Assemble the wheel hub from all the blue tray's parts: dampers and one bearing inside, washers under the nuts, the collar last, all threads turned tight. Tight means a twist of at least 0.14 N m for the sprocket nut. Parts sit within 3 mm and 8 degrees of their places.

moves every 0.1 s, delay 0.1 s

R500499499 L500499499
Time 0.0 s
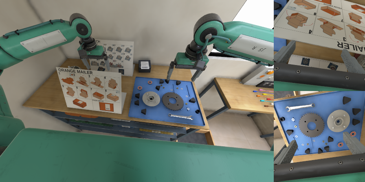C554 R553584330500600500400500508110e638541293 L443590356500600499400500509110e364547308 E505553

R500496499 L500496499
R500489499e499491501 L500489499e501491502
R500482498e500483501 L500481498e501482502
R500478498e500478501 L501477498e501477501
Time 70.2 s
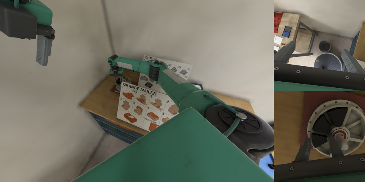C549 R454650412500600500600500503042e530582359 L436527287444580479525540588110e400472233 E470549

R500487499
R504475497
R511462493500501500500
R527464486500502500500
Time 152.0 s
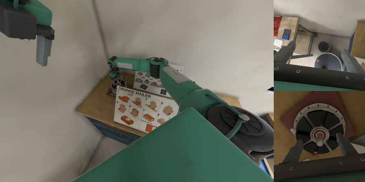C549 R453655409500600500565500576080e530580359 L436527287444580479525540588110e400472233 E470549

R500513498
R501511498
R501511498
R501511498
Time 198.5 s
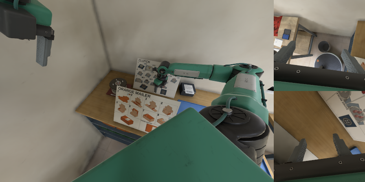C549 R546643377500600500575500566063e625568330 L435527287444580479525541588110e399472233 E470549

R559499471500492500500
R559499471500492499500
R559500471500493499500e521466455
R559500471499493500500
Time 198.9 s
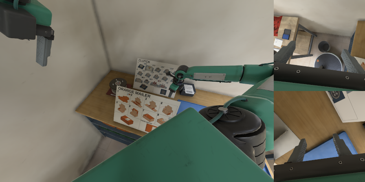C549 R572644365500600501567500574063e639552311 L435527287444580479525541588110e399472233 E470549

R559499472499493500500
R559500471500492500500
R558500471500492500500
R559500471500492500500e503475461
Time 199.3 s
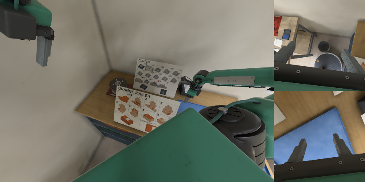C549 R597644353500600500558500581063e645537291 L435527287444580479525541588110e399472234 E470549

R560500472500492499500e501480465
R560500472500493499500e500484467
R560501471500493500500e499487470
R559502471500492500500e500493471
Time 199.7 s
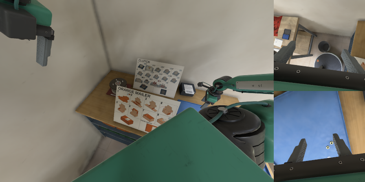C549 R623645342500600500549500587063e645528275 L435527287444580479525541588110e399472234 E470549

R559504471500492500500e500497476
R557509473500492500500e502505479
R552521475500493499500e505516489
R544534478500494499500
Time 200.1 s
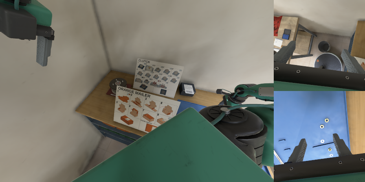C549 R648648330499600500539500592063e646526264 L435527287444580479525540588110e399472234 E470549

R531545484499495499500
R518547491
R507537496500499500500
R501522498
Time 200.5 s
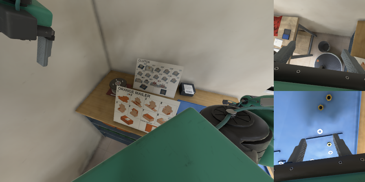C549 R663668324500600500532500595063e648539269 L435527288444580479525540588110e398473234 E470549

R499509498
hold
hold
hold
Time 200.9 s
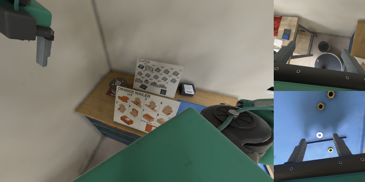C549 R663672324499600500532500595063e649541271 L435527287444580479525540588110e398473234 E470549

hold
hold
R499499499
R498499499
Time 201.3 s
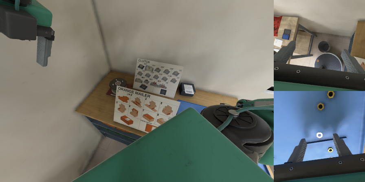C549 R663672324500600500532500595063e649541271 L435527288444580479525541588110e398473234 E470549

hold
hold
R500499499
hold
R500501499500500500460e501505498
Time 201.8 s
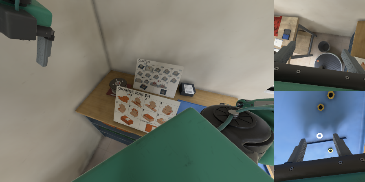C549 R663672324500600500532500595063e649541271 L435527287444580479525540588110e399473234 E470549

R500504499e501507500
R499507499
R499510500
R499509500
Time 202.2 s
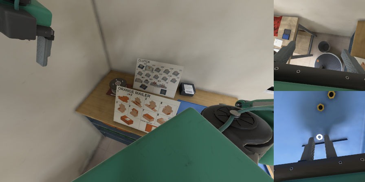C549 R663675324499600500532500595023e649543273 L435527287444580479525540588110e399472234 E470549

R499507499
R500504499
hold
hold
